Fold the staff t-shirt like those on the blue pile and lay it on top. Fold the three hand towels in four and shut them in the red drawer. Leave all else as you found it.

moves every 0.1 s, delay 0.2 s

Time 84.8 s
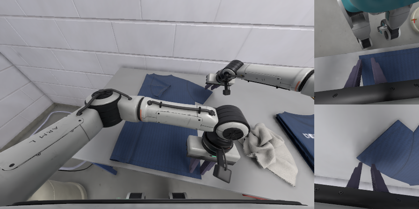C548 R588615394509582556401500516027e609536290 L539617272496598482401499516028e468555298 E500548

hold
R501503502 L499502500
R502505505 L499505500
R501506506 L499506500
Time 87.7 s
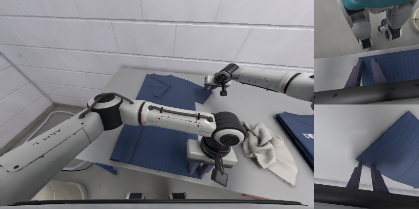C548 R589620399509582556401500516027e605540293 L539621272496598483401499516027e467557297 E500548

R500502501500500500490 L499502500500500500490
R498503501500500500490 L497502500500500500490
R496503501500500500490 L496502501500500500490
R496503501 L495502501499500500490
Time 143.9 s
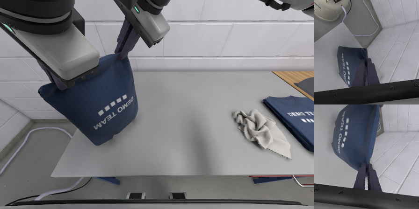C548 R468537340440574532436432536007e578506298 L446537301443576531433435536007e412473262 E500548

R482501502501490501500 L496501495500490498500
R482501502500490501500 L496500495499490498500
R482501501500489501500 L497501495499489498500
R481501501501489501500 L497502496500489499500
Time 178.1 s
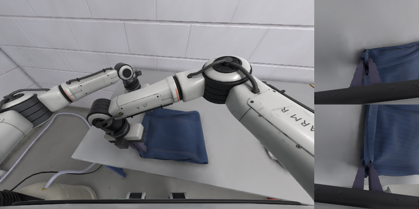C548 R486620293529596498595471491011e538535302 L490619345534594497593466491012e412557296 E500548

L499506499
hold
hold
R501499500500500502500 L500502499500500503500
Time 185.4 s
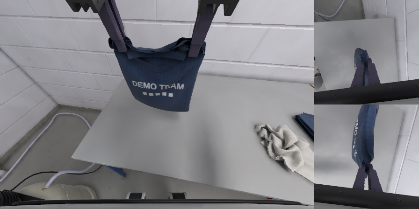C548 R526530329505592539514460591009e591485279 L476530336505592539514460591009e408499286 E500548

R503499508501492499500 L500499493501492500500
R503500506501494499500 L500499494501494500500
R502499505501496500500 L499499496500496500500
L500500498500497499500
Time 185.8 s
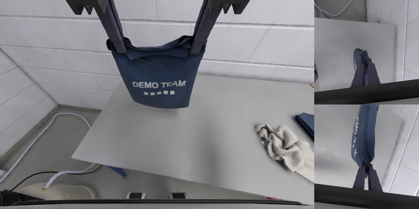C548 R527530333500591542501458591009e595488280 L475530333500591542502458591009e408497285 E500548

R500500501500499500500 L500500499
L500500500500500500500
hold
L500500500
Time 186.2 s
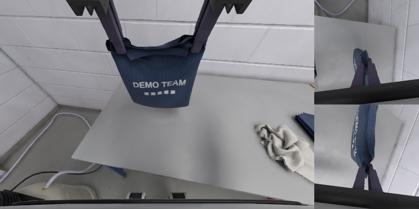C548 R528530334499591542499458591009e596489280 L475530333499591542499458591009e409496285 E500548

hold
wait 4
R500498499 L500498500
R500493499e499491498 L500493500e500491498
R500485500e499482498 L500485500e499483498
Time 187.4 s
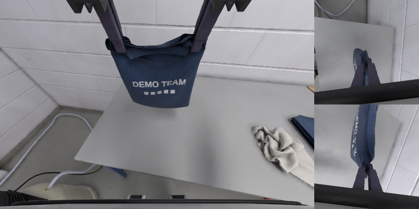C548 R528529334499591542499458591009e596488279 L475529332499591542499458591009e409495284 E500548

L500498500
R500500500
hold
hold
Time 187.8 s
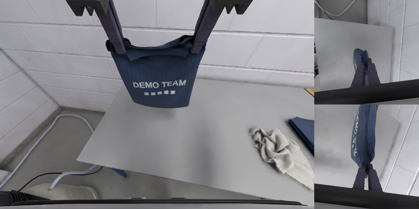C548 R528530334499591542499458591009e596488279 L475530332499591542499458591009e408496285 E500548

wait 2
B495500497
B486500490
B474500482
B462501475
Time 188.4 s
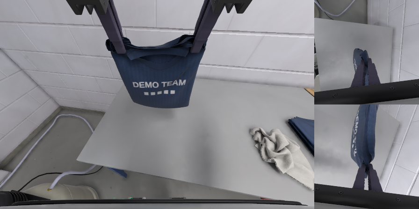C548 R528530334499591542499458591009e596488279 L475530332499591542499458591009e409495284 E500548

B453501469
R501499498 L500499498 B446502464
B440502461
B436502459
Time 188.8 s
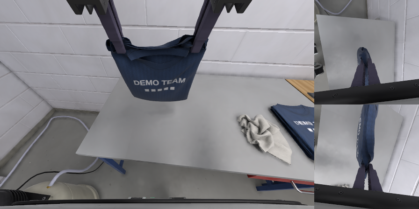C548 R528530334499591542499458591009e597488275 L475530332499591542499458591009e410495283 E500548

L500499499 B436503457
B437503458
B441502460
B446502464
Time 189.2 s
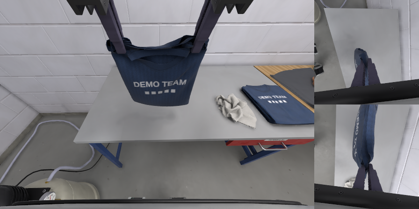C548 R528529334499591542499458591009e597488275 L476530333499591542499458591009e410495283 E500548

B453502469
R499500501 B463501475
B474500482
R499501503 L499501502 B485500490
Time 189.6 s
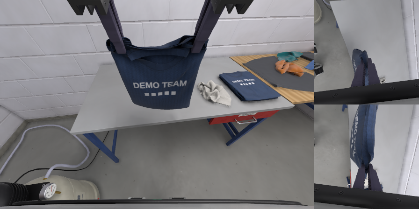C548 R528529334499591542498458591009e596488280 L476530333499591542499458591009e409495285 E500548

B495500496
B501500494
B504500488
B505500480
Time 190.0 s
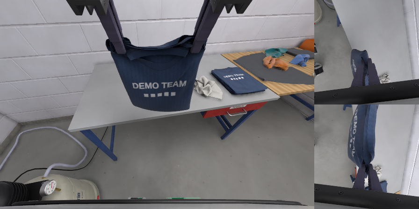C548 R528529334499591542498458591009e596488280 L475530333499591542499458591009e409495285 E500548

R502499499500501500500 B505500472
L501499500 B506500464
B508499458
B510499452
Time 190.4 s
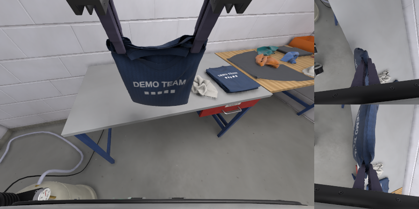C548 R528529334499591542499458591009e597488278 L475530333499591542499458591009e410495286 E500548

B511499446
B512500440
L501500500 B513500435
R501500500 L501500500500501500500 B514499431
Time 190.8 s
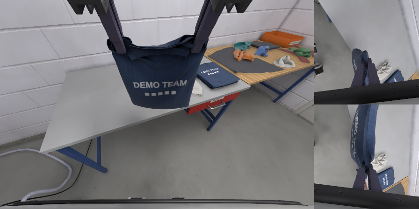C548 R528529334499591542499458591009e596488279 L476530332499591542499458591009e409495285 E500548

B515499428
B516499424
B516499421
B516498420
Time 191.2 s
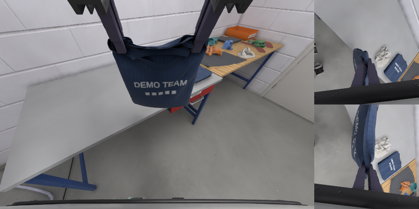C548 R528529334499591542499458591009e596488279 L476530333499591542500458591008e409495285 E500548

B517498419
B517499418
B517499418
B517499419
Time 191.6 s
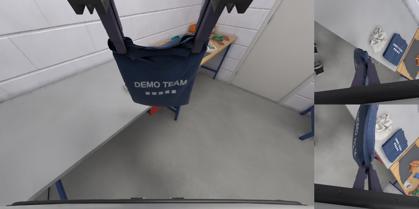C548 R528529334499591542499458591009e596488279 L476530333499591542500458591008e409495285 E500548

B516499420
B515499423
B515499426
B515499430
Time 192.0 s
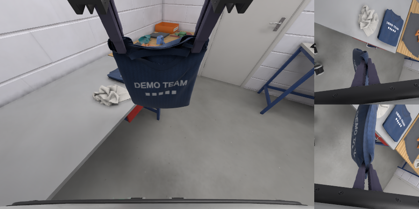C548 R528530334499591542499458591009e596488279 L476530333499591542500458591008e409495285 E500548

B514499434
B513499438
B511499443
B510500450
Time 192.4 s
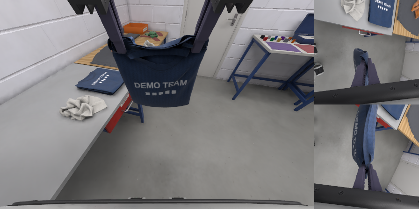C548 R528530334499591542499458591009e598488278 L476530333499591542500458591008e411495287 E500548

B509500457
B508500463
R499500500 L499500500 B506500469
B505500476
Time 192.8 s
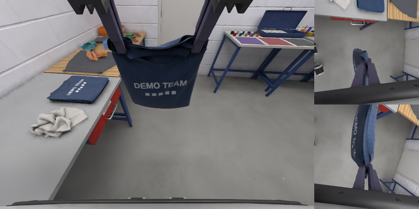C548 R528529334499591542499458591009e596488279 L476530333499591542500458591008e409495285 E500548

B503500484
R499500500 L498500500 B502500492
B502500498
B508500500
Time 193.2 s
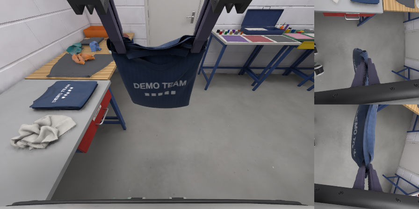C548 R528530334499591542499458591009e596488279 L476530333499591542500458591008e409496285 E500548

B516500501
B525500500
B533500500
R500500501 L500500501 B540500500
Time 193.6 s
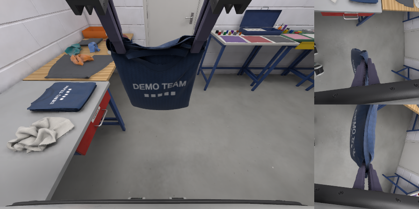C548 R528529334499591542499458591009e596488280 L475530333499591542500458591008e408496285 E500548

B547500500
B553500500
B558500501
B562500501
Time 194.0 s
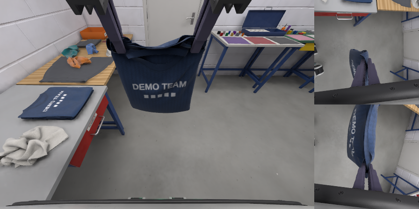C548 R528529334499591542499458591009e596488280 L475530333499591542500458591008e408496285 E500548

L500500500 B565500500
B568500500
B569500500
B569500501
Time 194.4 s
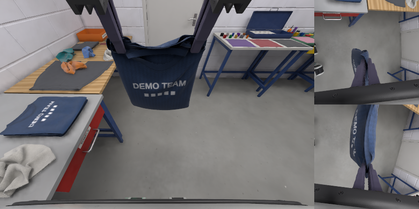C548 R528529334499591542499458591009e596488284 L475530333499591542500458591008e408496289 E500548

B568500501
B566500500
B563500500
B559500500
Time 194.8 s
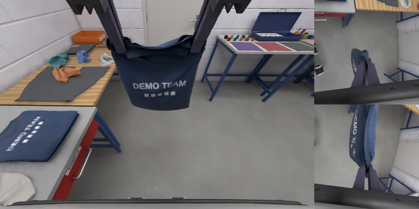C548 R528530334499591542499458591009e596488280 L475530332499591542500458591008e409496285 E500548

B555500501
B549500501
B542500500
B535500500
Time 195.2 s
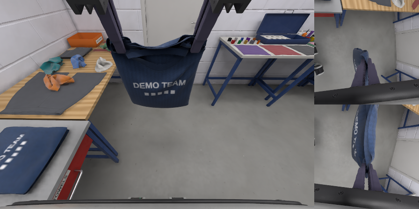C548 R528530334499591542499458591009e596488279 L475530332499591542500458591008e409496284 E500548

B527500500
B519500500
B511500500
hold
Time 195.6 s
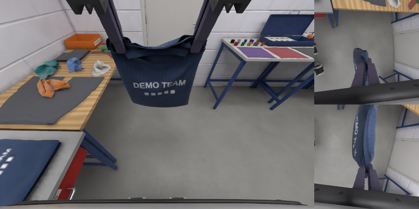C548 R528530334499591542499458591009e596488279 L475530332499591542500458591008e409496284 E500548

hold
hold
hold
hold
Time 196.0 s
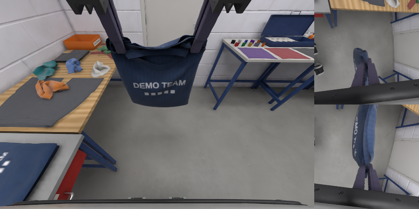C548 R528530334499591542499458591009e596488280 L475530333499591542500458591008e409496285 E500548

hold
hold
hold
hold
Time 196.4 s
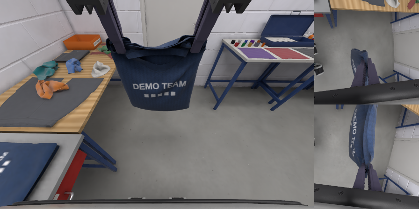C548 R528529334499591542499458591009e596488280 L475530333499591542500458591008e409496285 E500548

R500500500 B501500500
B507500500
B518500500
B526500500
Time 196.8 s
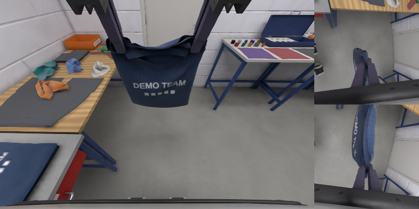C548 R528529334499591542499458591009e596488280 L475530333499591542500458591008e409496286 E500548

B522500500
B510500501
B502500505
B501500511
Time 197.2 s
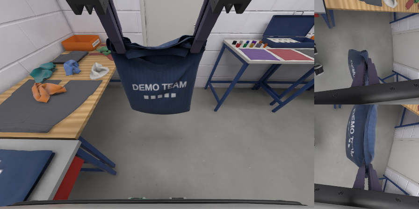C548 R528530334499591541499459591009e596488279 L475530332499591542500458591008e408495284 E500548

B504500518
B507500525
B509500531
R499499499 L499500499 B511500537
